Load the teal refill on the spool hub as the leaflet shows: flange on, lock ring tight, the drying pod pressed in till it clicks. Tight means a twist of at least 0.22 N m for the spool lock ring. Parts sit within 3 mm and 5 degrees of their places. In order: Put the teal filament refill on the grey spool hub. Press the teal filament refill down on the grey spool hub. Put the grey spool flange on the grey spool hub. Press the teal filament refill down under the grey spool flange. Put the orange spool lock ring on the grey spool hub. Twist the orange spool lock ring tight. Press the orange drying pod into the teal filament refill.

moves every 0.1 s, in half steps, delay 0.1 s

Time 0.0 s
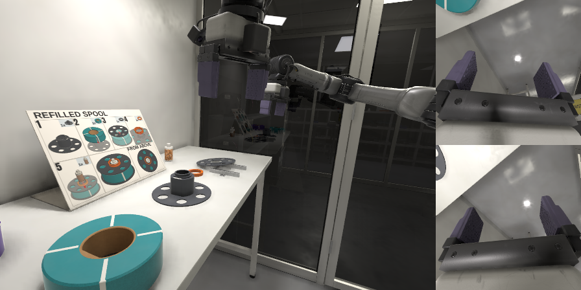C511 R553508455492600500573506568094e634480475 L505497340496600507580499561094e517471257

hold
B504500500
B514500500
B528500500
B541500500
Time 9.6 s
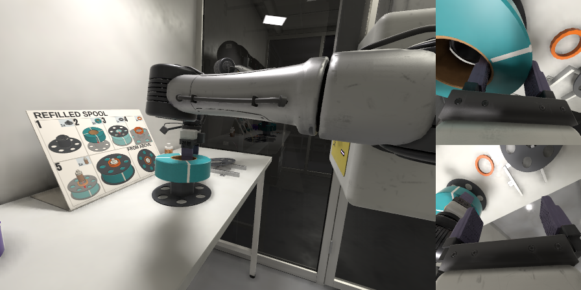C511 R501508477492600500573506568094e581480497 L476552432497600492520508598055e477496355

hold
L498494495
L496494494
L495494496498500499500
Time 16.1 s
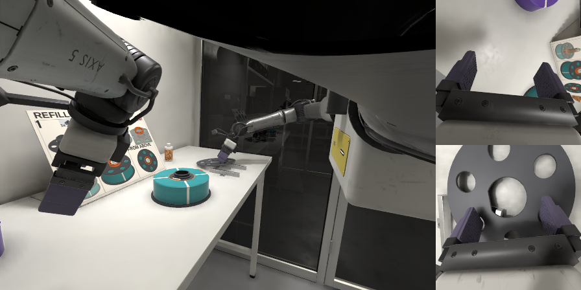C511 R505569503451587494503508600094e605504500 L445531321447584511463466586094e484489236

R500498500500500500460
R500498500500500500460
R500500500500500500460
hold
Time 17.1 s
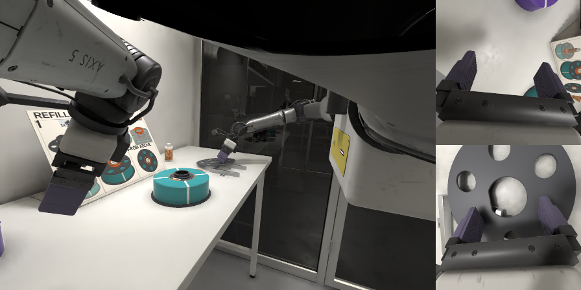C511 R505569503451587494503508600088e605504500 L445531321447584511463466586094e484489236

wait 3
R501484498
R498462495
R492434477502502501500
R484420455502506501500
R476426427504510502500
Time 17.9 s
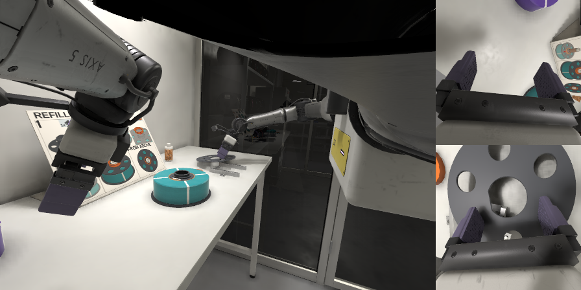C511 R504562501451587495503508600088e606502500 L445531321447584511463466586094e484489236

R471444406504510502500e471480503
R467460396503512503500
R464472392503512503500
R465484391503514503500 L500500500
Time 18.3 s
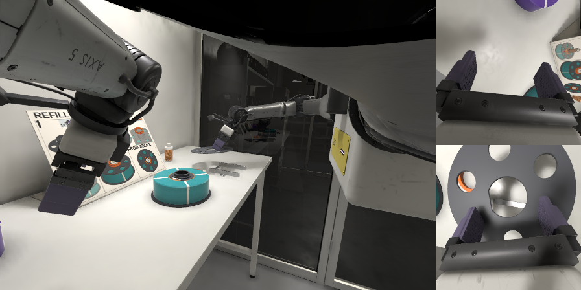C511 R499549483450587501511505599088e601499500 L445531321447584511463466586094e484488236

R466490389503514503500
R466494389503512503500
R464498388505512504500e395504481
R464500388504512506500e391502475
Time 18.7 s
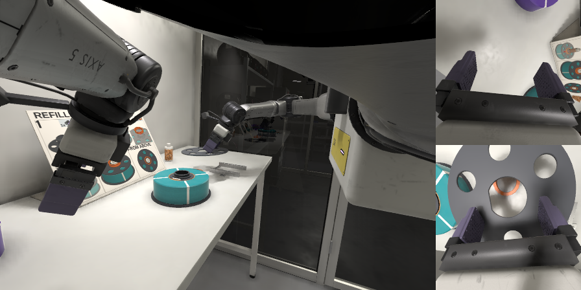C511 R491547460448585508520503598088e584500499 L445531321447584510463466586094e484488236

R466502389502514505500e385506464
R467504389502514505500e383510454
R466504389504512506500
R466510389504512506500
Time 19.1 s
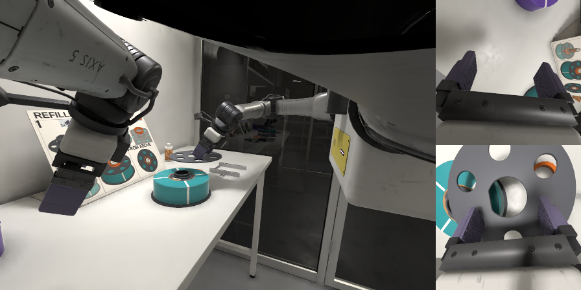C511 R484547437447583516530501595088e560501492 L445531321447584510463466586094e484488236

R468516394502512505500
R475526418502508505500e420524437
R483528446503506503500e447518455
R493520475e475512477
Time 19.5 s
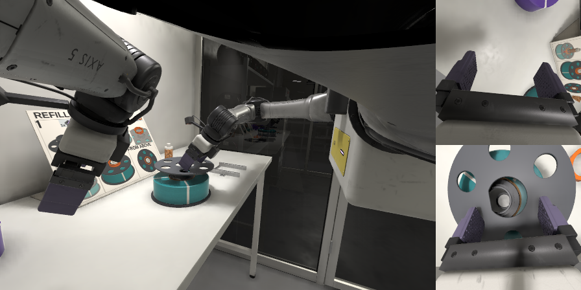C511 R477550415445580522538500593088e539506478 L445531321447584510463466586094e484488236

R497508490e492506493
hold
R500498500
R500500500
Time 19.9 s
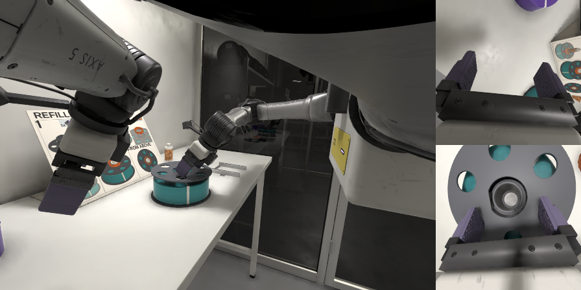C511 R476553412445580524539500592088e535507475 L445531321447584511463466586094e484488236

R500510500
R501520498
R501520498
R500514500502500501500
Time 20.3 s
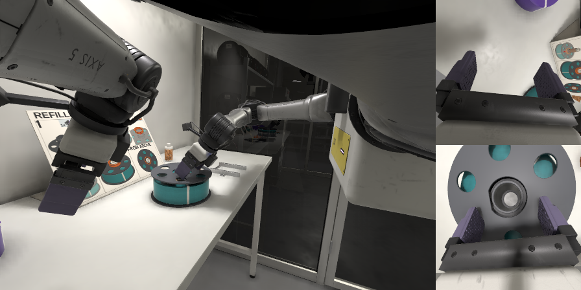C511 R477555412445580523539500592088e535509475 L445531321447584511463466586094e484488236

R497508501
R497502501
R497502501
R497502503498500499500
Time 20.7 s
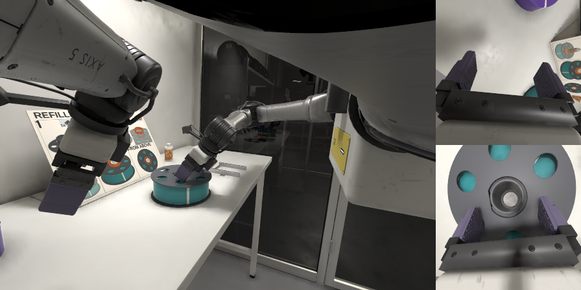C511 R476557412445580524539499592088e535510474 L445531321447584511463466586094e484488236

R497502501499500497500
R498502499499500497500
R498502499499500497500
R498504499499500497500
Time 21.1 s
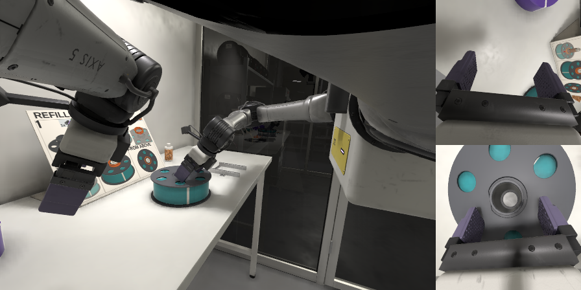C511 R476557412446581524539499592088e535510474 L445531321447584511463466586094e484488236

R498504499499500497500
hold
hold
R498504499501500498510
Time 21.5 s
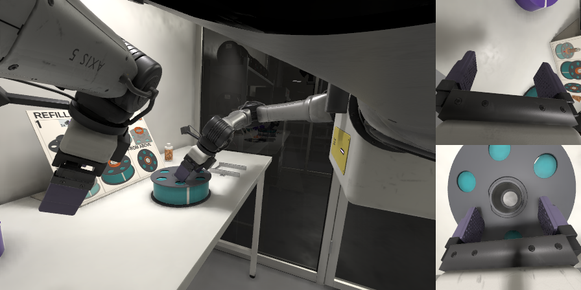C511 R476557412447582523539500592088e535510474 L445531321447584511463466586094e484488236

hold
hold
hold
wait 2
R500488500
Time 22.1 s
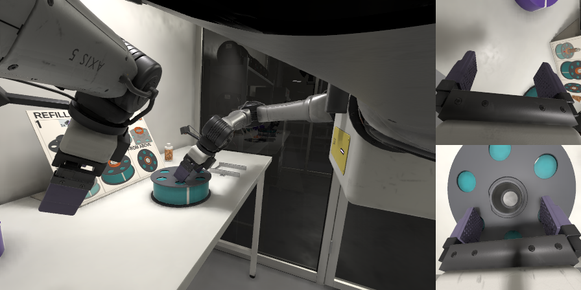C511 R476557412448582523539500592093e535510474 L445531321447584511463466586094e484488236

R500472504503496499500
R499456523506482492500
R501454546509466482494e533442535
R500466569517448475500
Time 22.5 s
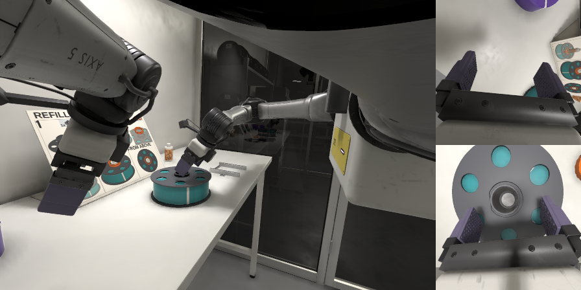C511 R476551415449584520531496595094e537506476 L445531321447584511463466586094e484488236

R500484584523434470500
R502500591525428471500
R501506593527428472500
R502512591527426472500
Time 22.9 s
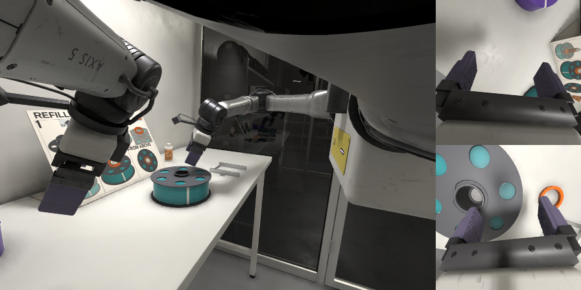C511 R476548432459590513482478596088e548496485 L445531321447584511463466586094e484488236

R502516591524426469500
R503522588516426466500
R505528584508428460500
R506538576500434459500
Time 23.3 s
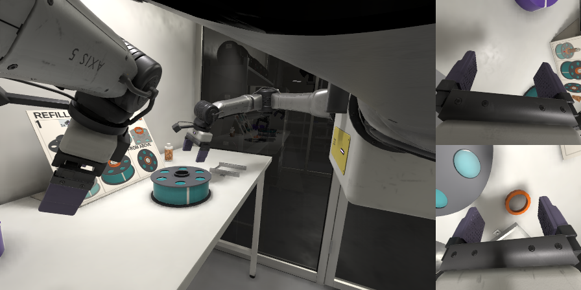C511 R476552451475597509431476569088e555493490 L445531321447584511463466586094e484488236

R506546565494442461500
R504548543492460471500
R502542520496478483500
R501528507499490493500
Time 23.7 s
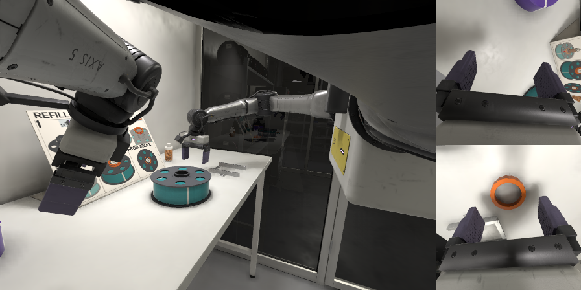C511 R477561463498600500408498540088e554496489 L445531321447584511463466586094e484488236

hold
hold
hold
R500516500e494498498
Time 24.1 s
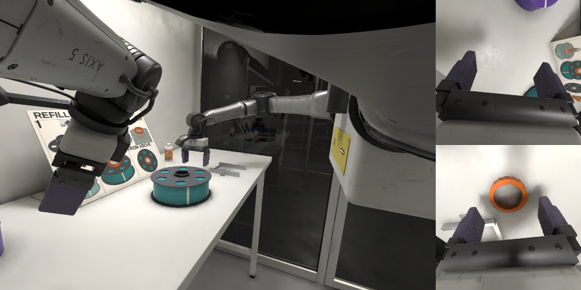C511 R477564464500600500407500537088e553498488 L445531321447584511463466586094e484488236

R498534499e495506496
R498544499e493520495 Le501502498
R499544497500500500460
R503536499500500500460
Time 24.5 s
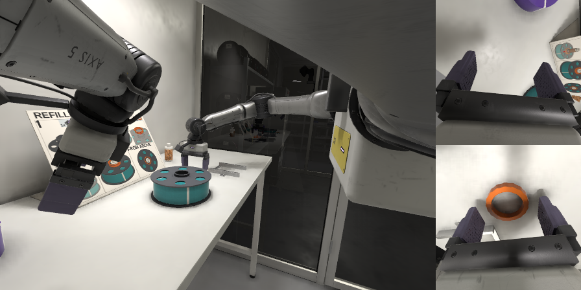C511 R477571464500600500407500538088e552500488 L445531321447584511463466586094e484488236

R500520500500500500460
R499512502
R500504500500500500460
R500500500500500500460
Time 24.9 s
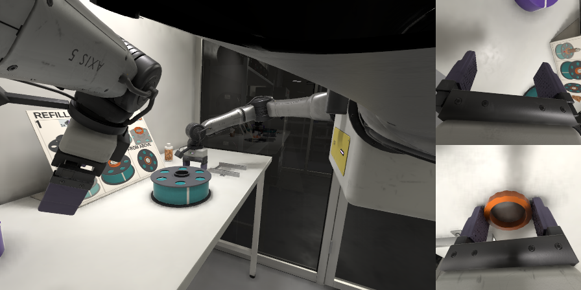C511 R477575464500600500407500538069e551503487 L445531321447584511463466586094e484489236

R500500500500500500490
R500500500500500500490
R500500500500500500490
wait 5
R500484500
R501464498500496500500
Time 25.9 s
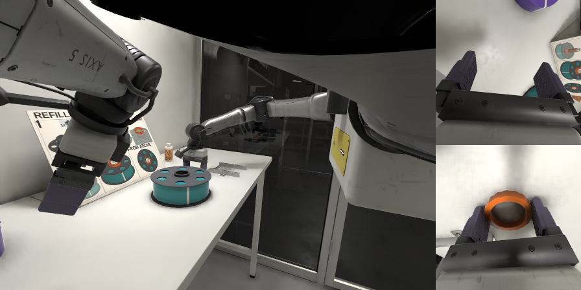C511 R477575464500600500407500538068e551503487 L445531321447584511463466586094e484489236

R498436488499482502500
R497420475500466500500
R493420458500444500500
R491436447500424500500
